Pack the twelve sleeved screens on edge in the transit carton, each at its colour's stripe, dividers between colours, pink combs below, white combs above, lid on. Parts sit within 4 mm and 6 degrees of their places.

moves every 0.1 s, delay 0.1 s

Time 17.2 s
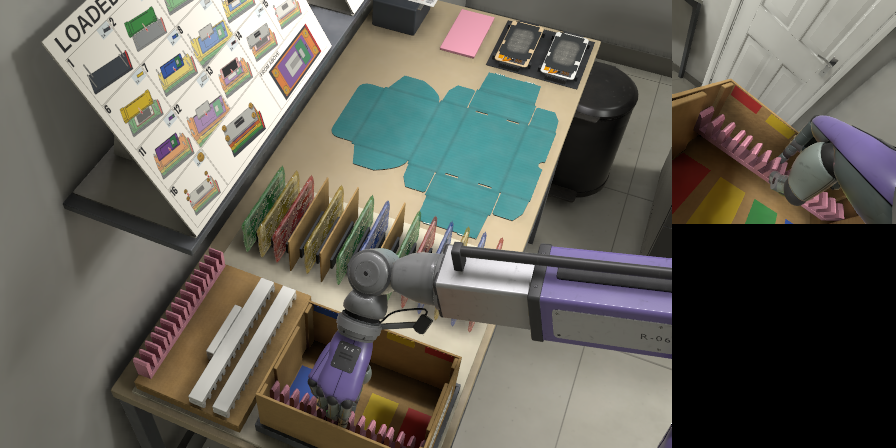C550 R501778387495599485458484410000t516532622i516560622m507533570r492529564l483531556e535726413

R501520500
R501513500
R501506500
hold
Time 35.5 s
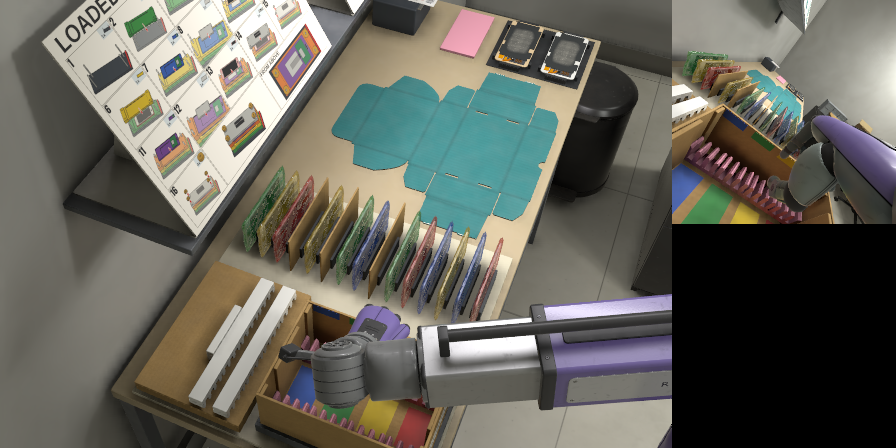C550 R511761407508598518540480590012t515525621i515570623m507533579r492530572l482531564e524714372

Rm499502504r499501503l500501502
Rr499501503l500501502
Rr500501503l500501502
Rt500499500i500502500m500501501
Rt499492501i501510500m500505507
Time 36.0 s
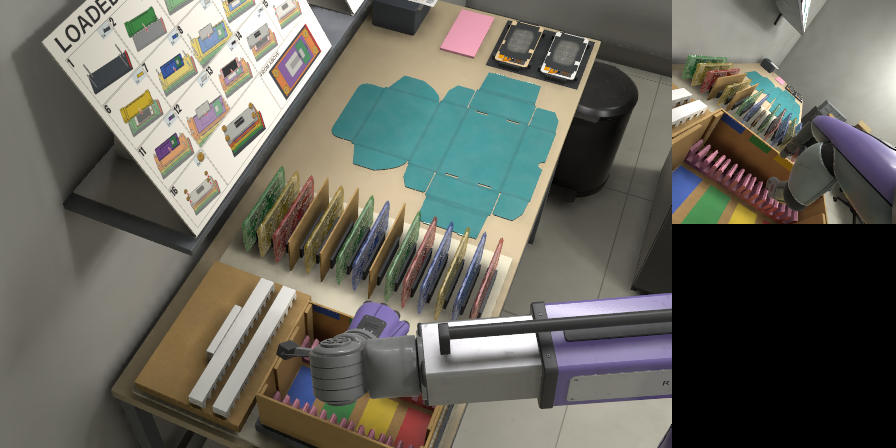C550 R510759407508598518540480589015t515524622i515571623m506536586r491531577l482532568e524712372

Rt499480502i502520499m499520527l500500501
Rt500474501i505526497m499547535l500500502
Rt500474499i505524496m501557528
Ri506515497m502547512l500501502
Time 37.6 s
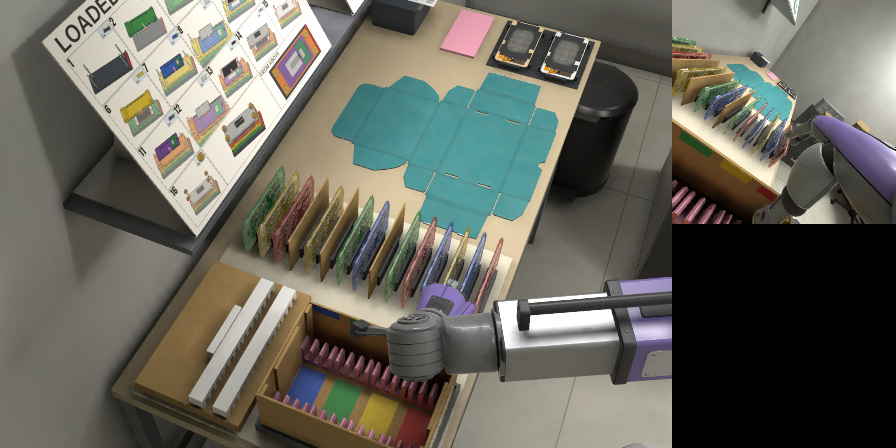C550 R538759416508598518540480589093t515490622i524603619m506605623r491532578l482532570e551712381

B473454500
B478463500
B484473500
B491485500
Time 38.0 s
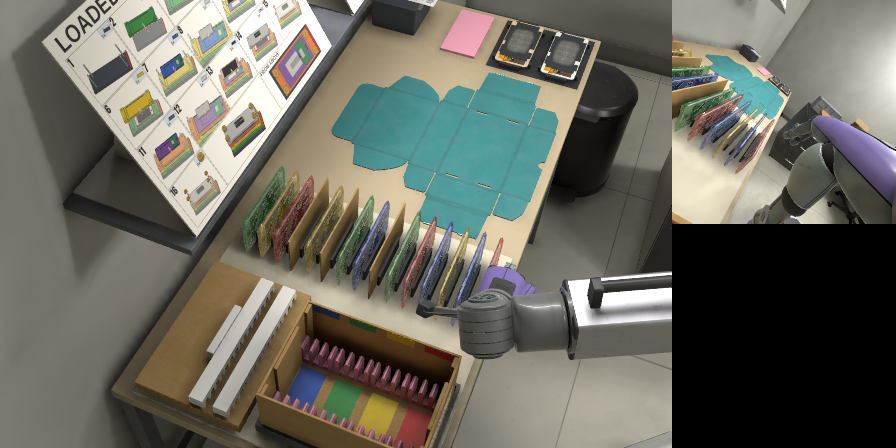C550 R559759423508598518540480589093t515490622i524603619m506605623r491532578l482532570e572712388

hold
hold
hold
hold
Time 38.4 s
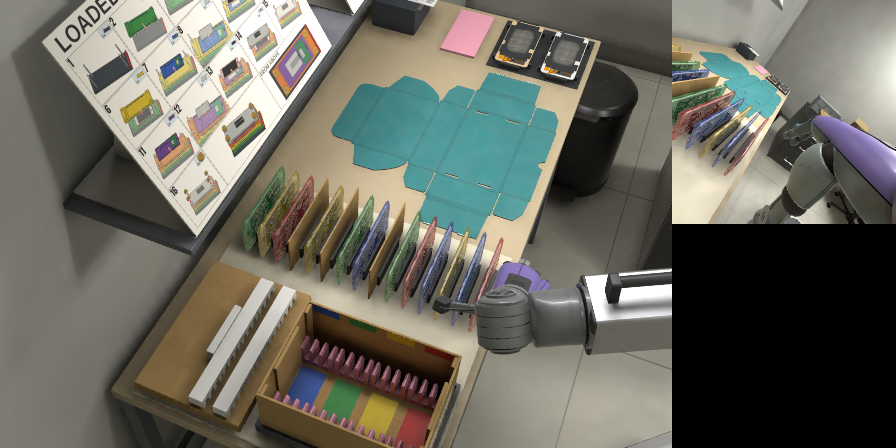C550 R563759425508598518540480589093t515490622i524603619m506605623r491532578l482532570e576712390

Rt500501500
R501500503500497500500t500504500i500497501m500496500
R501501505499493500500t500508500i500494502m500493500
R502502507498488500500t500510500i500491503m500490500
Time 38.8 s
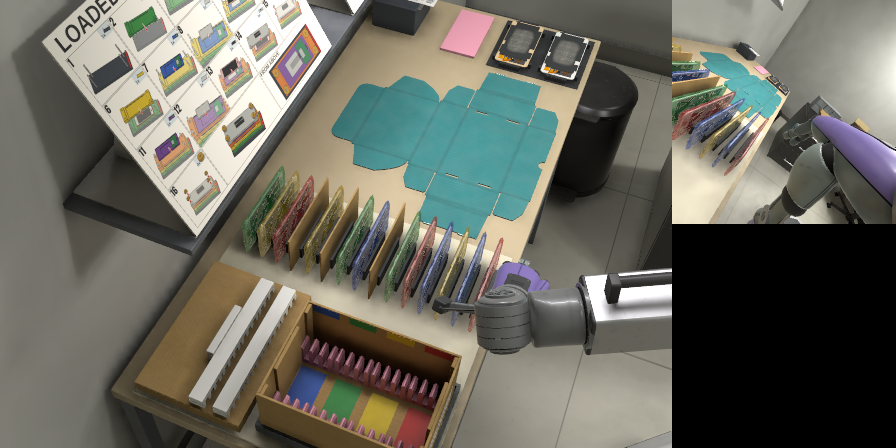C550 R563759425508598519539480590093t515491622i524603619m506604623r491532578l482532570e576712390

R502502509498485499500t500511500i500490503m500489500
R502503511498482499500t500511500i500489502m500489500
R501503512498481499500t500511500i500489501m500489500
R502503513497480500500t500510500i500489501m500489500
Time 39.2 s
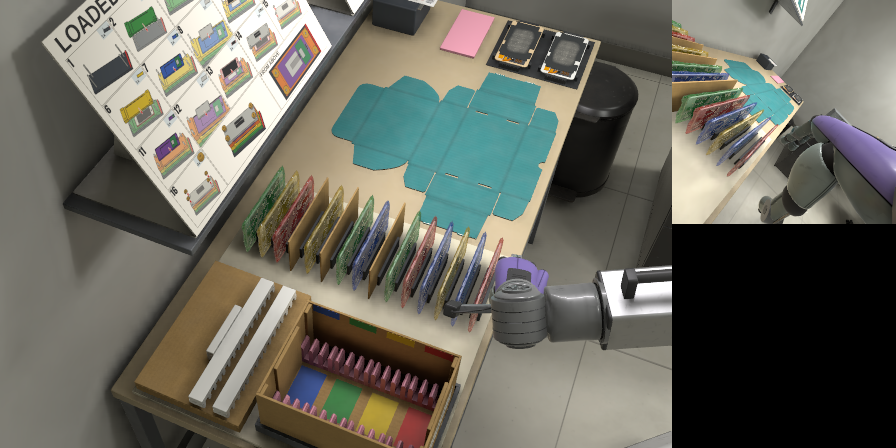C550 R563761428506598517520482596072t515504622i524591622m506591623r491532578l482532570e583713392

R501503513497479500500t500507500i500489500m500488500
R501503513497479500500t500506500i500489500m500488500
R501503513498480499500t500505500i500491500m500488500
R502503513498480500500t500506500i500491500m500489500
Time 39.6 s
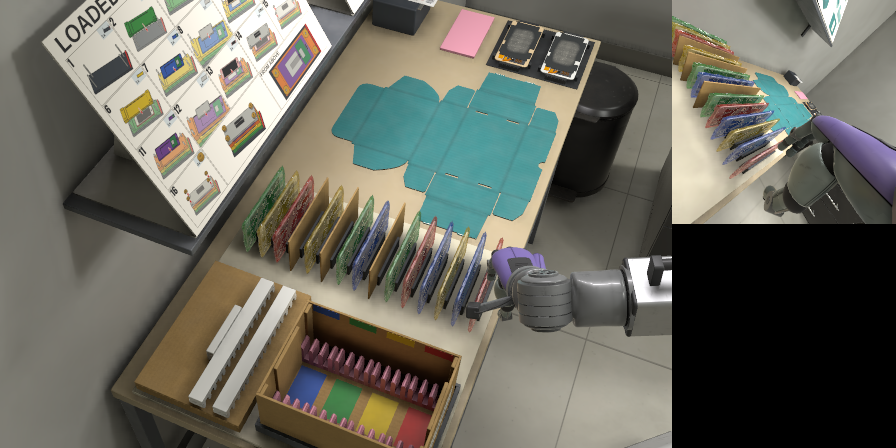C550 R563762433503599514492486599048t515514622i524577623m506577623r491532578l482532570e592713398

R501504513497480500500t500507500i500491500
R500504514497479500500t500507500m500495500
R498504514497479499500t500508500i500494500m500496500
R497503515498479500500t500509500
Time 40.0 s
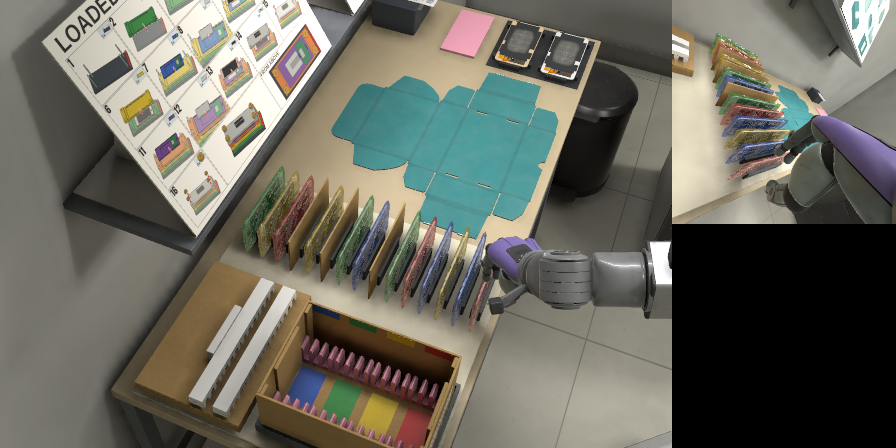C550 R562764438501599511465490593030t515522622i524567623m506566623r491532578l482532570e600713405

R495503515497480500500t500505500
R495503516497480500500t500505500
R495504516497479500500t500504499i499498500m500498500r500499499
R498504515497479500500t501508497i499495499m500496498r500499496l501499498
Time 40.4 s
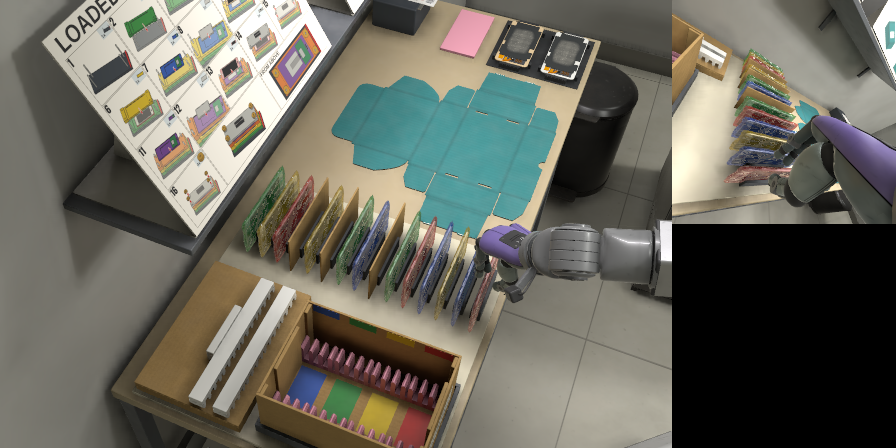C550 R560766444499600507440494580019t515529622i524563623m506563623r491532578l482532570e604713414

R500503514497480500500t500502500i499500500m501500500r500500499l501500500
R503503514498480499500i500501500l500500501
R505503513498480499500r500500501
R507503511497481500500m500501500
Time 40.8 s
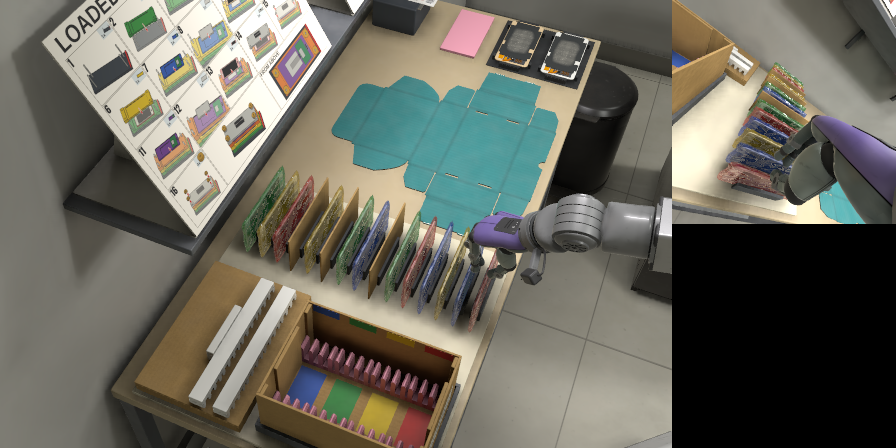C550 R559768449499600504420497560014t515533622i523562623m507562623r491531577l482532570e608714425

R507502509497484500500
R507502506498487500500
R506501503499491500500
R505500501499495500500
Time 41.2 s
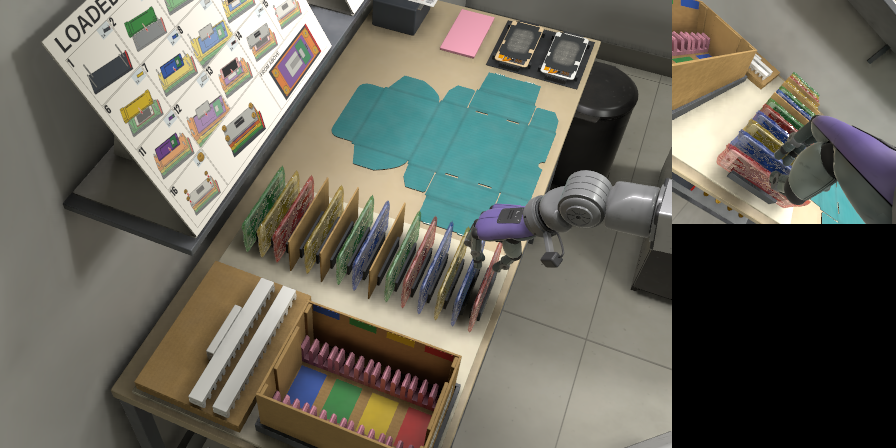C550 R562769453499600500408499540015t515532622i523563623m507563623r491531578l481532571e611714434

hold
hold
R501500501
hold
R502503501
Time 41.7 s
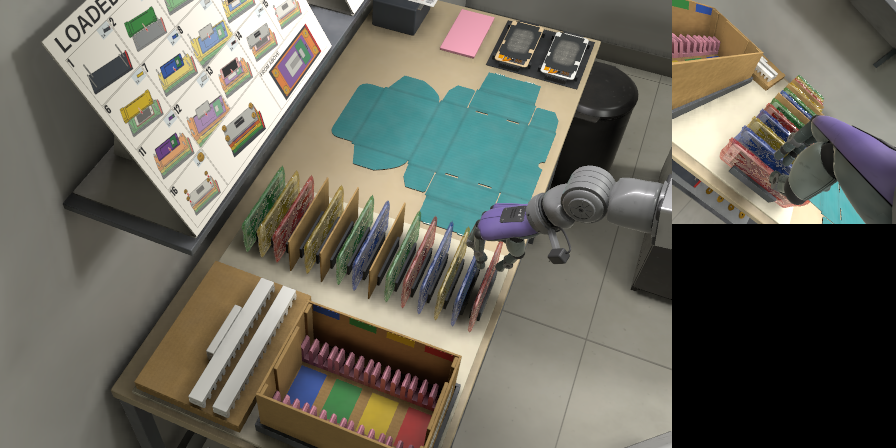C550 R563769453500600500407500536015t515532622i523563623m507563623r491531578l481532571e612715436

R504508500501501499500
R505513500
R503515500
R502512501t500504500i500498500m500497500
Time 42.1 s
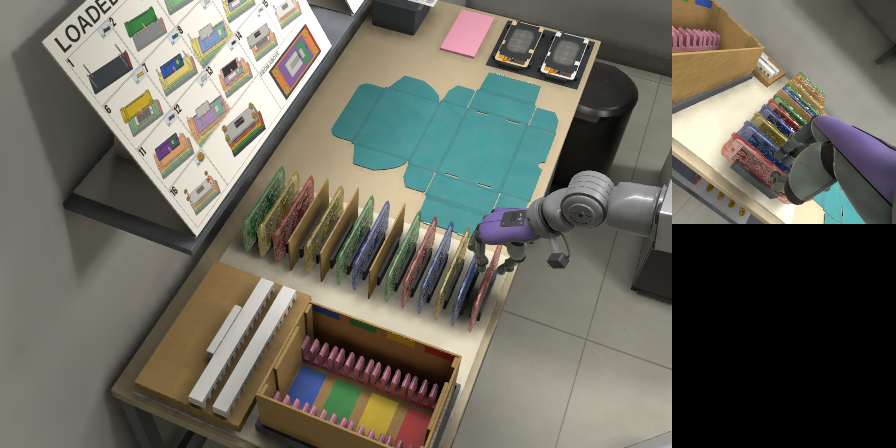C550 R564772453500600500407500537015t515532622i523563623m507563623r491531578l481532571e613717435

R501507501t500506500i500497500m500496501
R501502501m500496501
Rt500505500i500496499m500495500
Rt500505499i500496499
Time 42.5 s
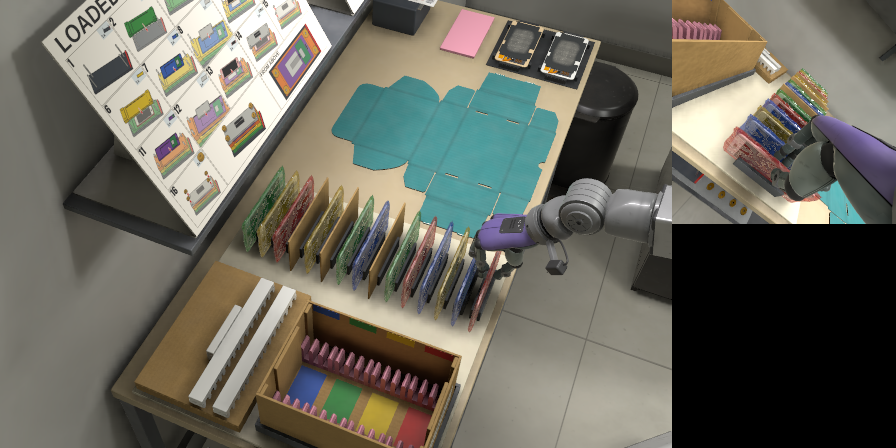C550 R564776453500600500407500537008t515537622i523560622m507560624r491531578l481532571e613720435

R501499500t500505500i500501500m500499499
Rt500503498i500501500m499496498l501500500
Rt501507496i499498499m499494497r500499497l501500498
Rt501511495i499494499m499491497r500499496l502499496
Ri499495499r500499496
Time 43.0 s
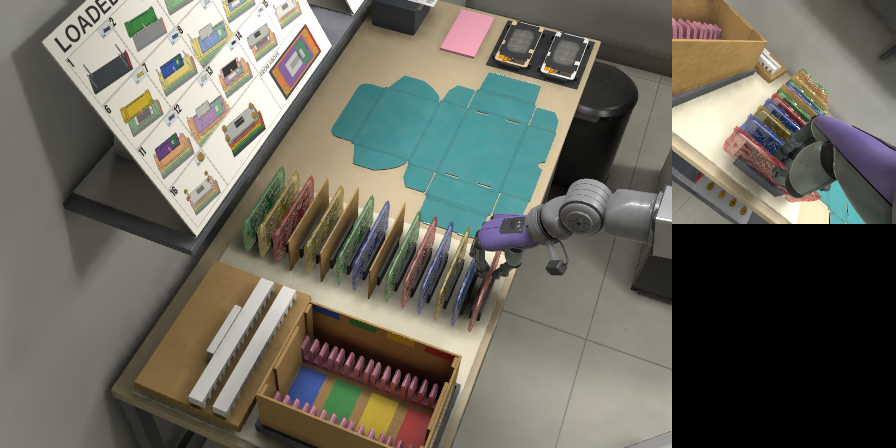C550 R564776453501600500407500537005t515539622i523560622m506559623r492531578l482532570e613720435

Rm500492497r500499496l502500496
Rr500499496l502500496
Rr500499496
R501494500r500499496l501499496
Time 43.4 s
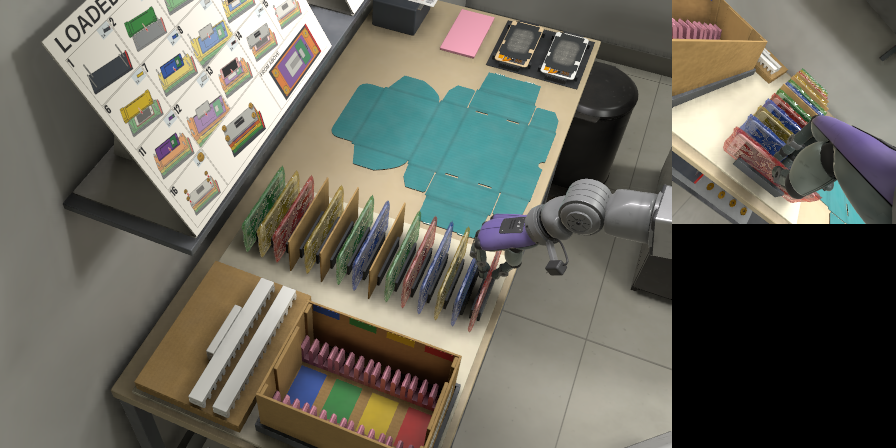C550 R564776453500600501407500537004t515540622i523559622m507558624r492530573l483531565e613720435

R501486500i500497499r500499496l500499496
R501476499
R500469498r500499496l500500497
R497463491500499500500r500499496
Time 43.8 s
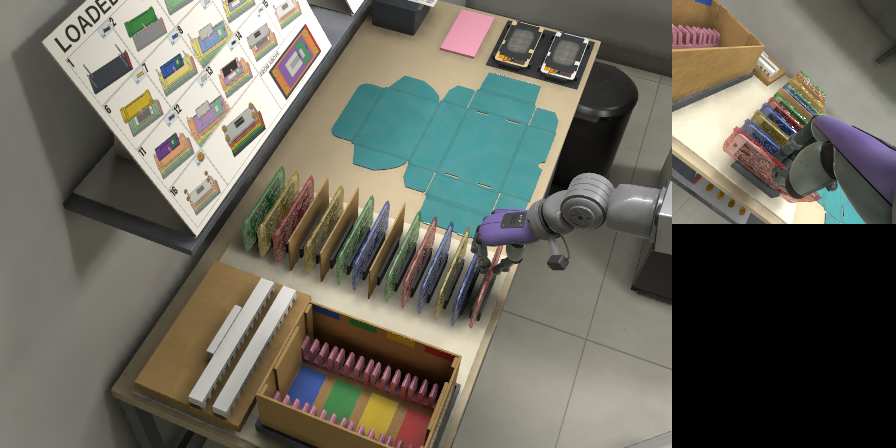C550 R564772453500600501407500537004t515540622i523559622m507558624r492529569l483530560e613716435

R492461480
R487460470499499500500r500500497l500501499
R485459466499499500500
R484461463500498500500
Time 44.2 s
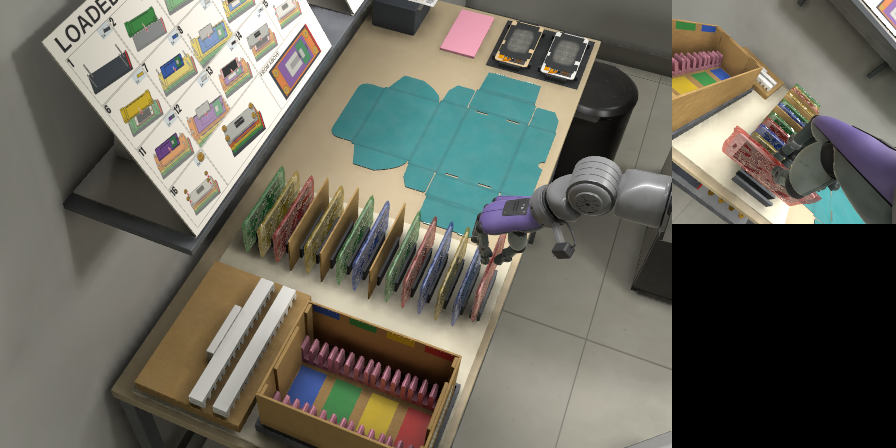C550 R561757446501600501407500536004t515540622i523559622m507558623r492528566l483530557e611704429

R482468461r500501498
R478478459
R474488456499499501500
R471495453499498501500
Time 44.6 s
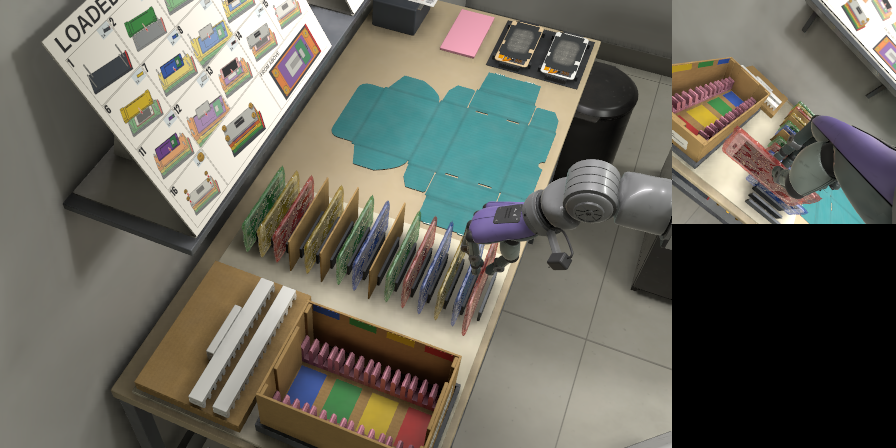C550 R553744430501600501406500535004t515540622i523559622m507558623r492529565l483531557e605694417

R470500451499498500500
R471502452499498500500
R471502452
R472501454
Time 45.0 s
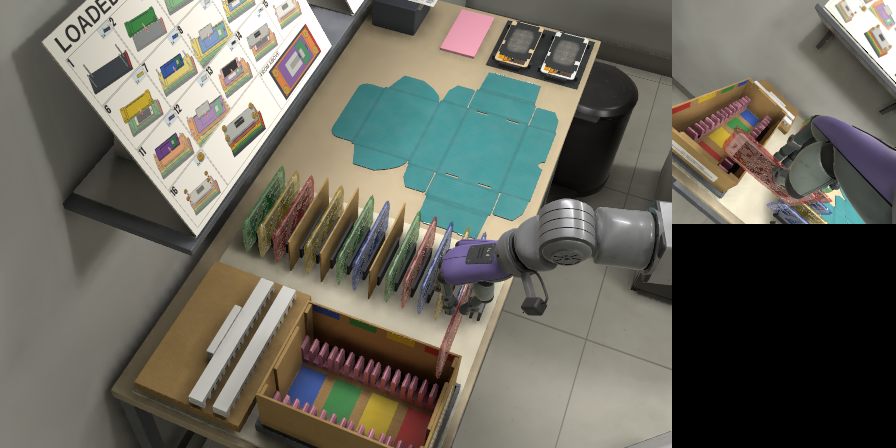C550 R541743411501600501405501532004t515540622i523559622m507558623r492529564l483531557e593693403

R474501459500499501500
R479501467
R485500475
R492499484499499500500
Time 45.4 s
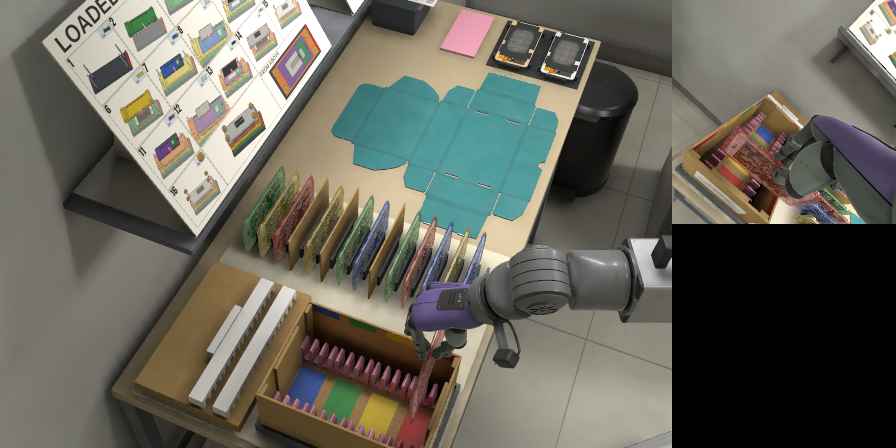C550 R530744394500600501405500531004t515540622i523559622m507558623r492529564l483531557e583694390

R497499493
hold
hold
hold
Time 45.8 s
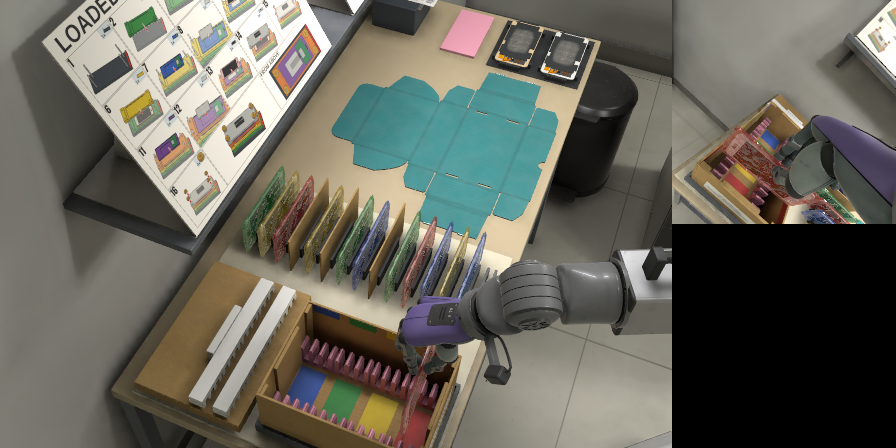C550 R528744390501600500405500530004t515540622i523559622m507558623r492529564l483531557e581694386

R503503500500502501500
R505508499500504502500
R504520499
R502530500
R501536501
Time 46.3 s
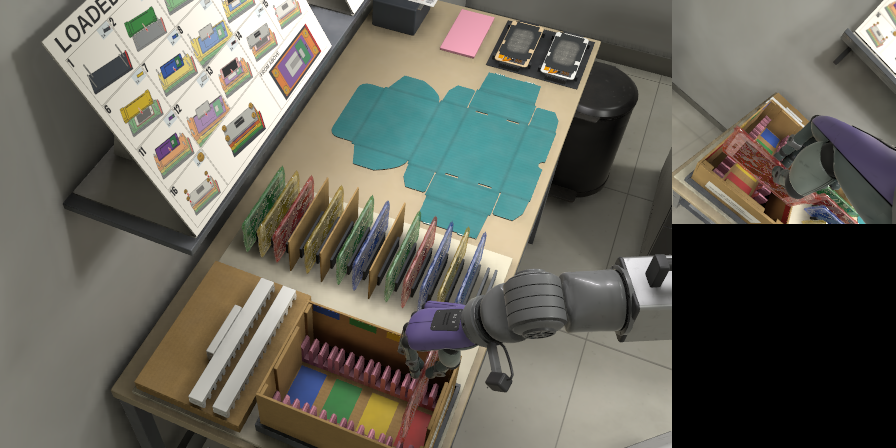C550 R529748389499600500406499534004t515540622i523559622m507558623r492529564l483531557e582698385

R501534501
R501527501
R501520500
R501515500
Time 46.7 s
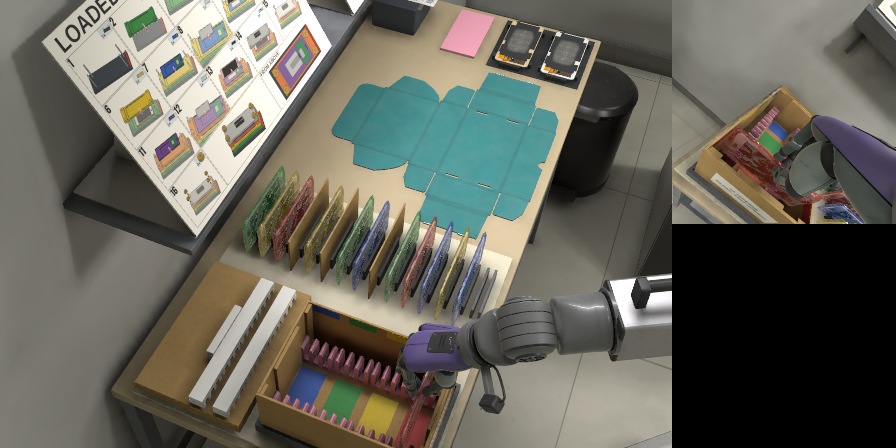C550 R529762390499600500406499534004t515540622i523559622m507558623r492529564l483531557e582709385

R501513500
R501508501
hold
hold
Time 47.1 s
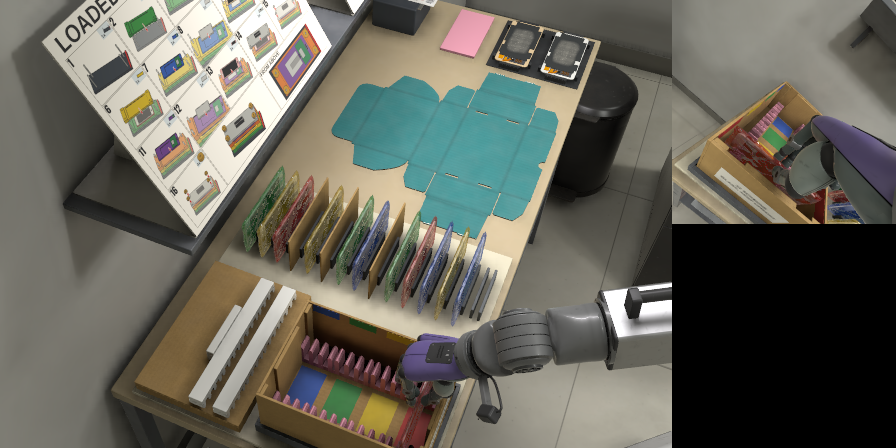C550 R529768389499600500406499534004t515540622i523559622m507558623r492529564l483531557e582714385

R501499500
hold
Rt500505498i500498499m499496498
R501500501t500501500i500501500m500499500r500500499
Rt500499500m500501500r500500501
Rr499500500
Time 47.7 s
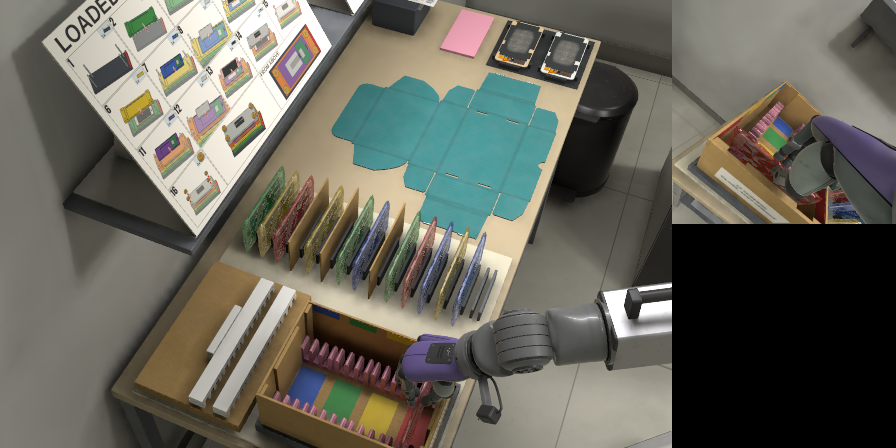C550 R529768389499600500406499534005t515539622i524559622m507558623r492529564l483531557e582714385

Rt500499499i500501500m500501499r500500499
Rm500501500r500500499
Rt500495500i500505501m500505500r501500500
Ri500504501r500500503l499501504
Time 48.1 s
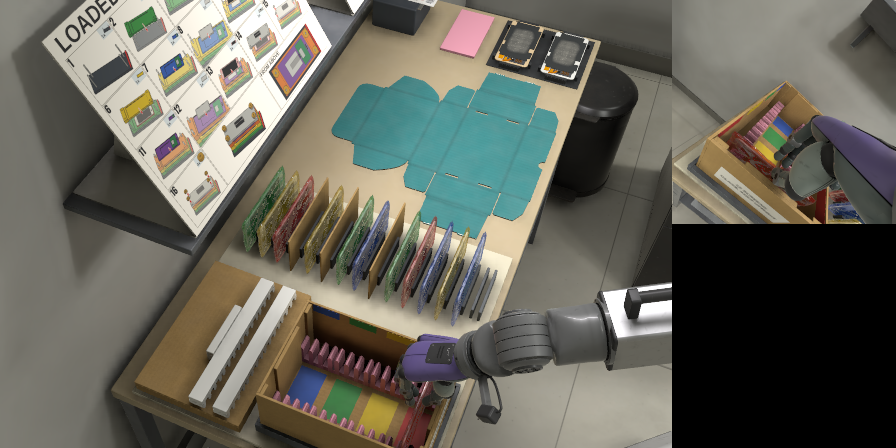C550 R529768390499600500406499534007t515538621i524561622m507559623r492529565l483531557e582714385

Ri500502500m500503499r499502509l500500508
R501498500t500498500i500499500l500500510
R501491500t500498500r499501506l500500506
R501483502r500500504
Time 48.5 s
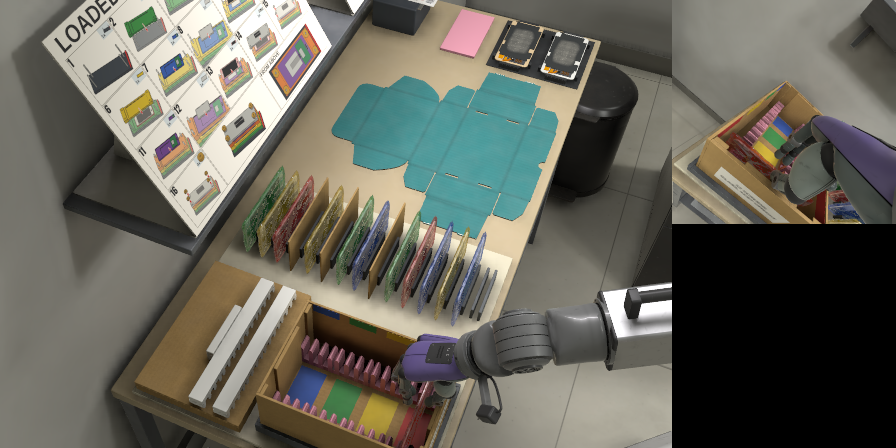C550 R529768390499600500406499534015t515534622i524564623m507564623r492530572l483531564e582714385

R504479509r500501503l500501502
R509481519r500501503l500501502
R515488533500501500500l500501504
R519496545
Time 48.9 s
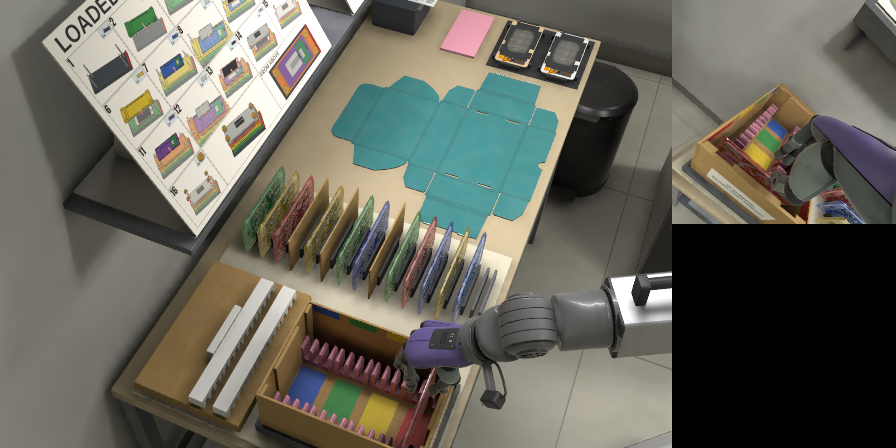C550 R530761393499600500406499534016t515532622i524563623m507563623r492531577l482532567e583709388

R521501552
R522503553
R522504552l500500501
R522506553
